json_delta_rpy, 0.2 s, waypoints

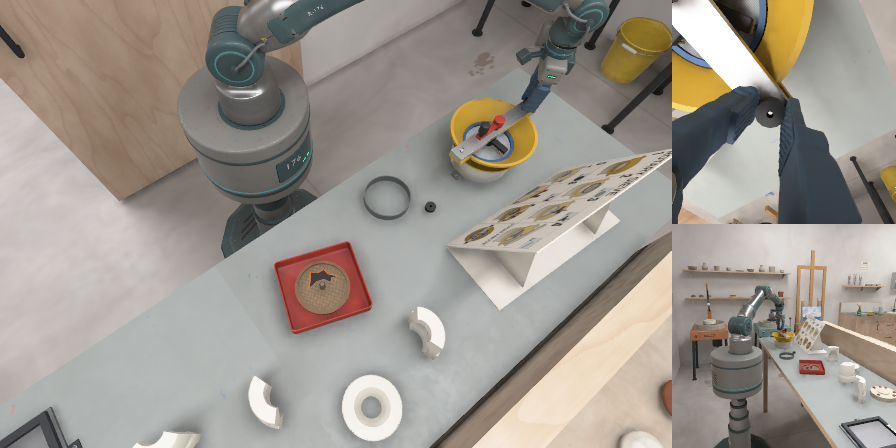R 609 418 146, 0 0 -100, -33 94 0, 26. Base. Camera 640 -478 928, -26 36 -90, 81 58 0

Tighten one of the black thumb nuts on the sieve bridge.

{"arm": {"position": {"x": 7.7, "y": 1.3, "z": 1.3}, "rotation": {"roll": -0.1, "pitch": 0.0, "yaw": -30.0}, "grip": 0.00}, "base": {"forward": 0.1, "left": 0.1, "turn_left": 0.0}}
